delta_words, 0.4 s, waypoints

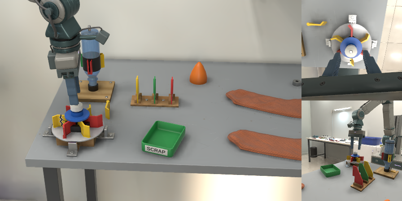R -183 555 1012, 7 100 1, 7 0 -100, 48. Camera 678, 0 49 87, 100 0 0

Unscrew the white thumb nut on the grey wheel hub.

R left 1 down 3 away 1 tipnear 1 tipleft 4
